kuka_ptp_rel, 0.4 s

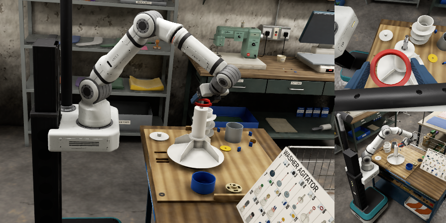R joints 35 32 85 28 102 34, 498 -187 335, -20 70 -68, 96 27 0, 78. Torso joints 513. Base. Camera 88 -1752 917, 16 91 -37, 99 -13 9

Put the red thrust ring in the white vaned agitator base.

PTP_REL {A1 -7.26, A2 -2.98, A3 2.14, A4 2.96, A5 -1.32, A6 4.25}
GRIP(68.1)
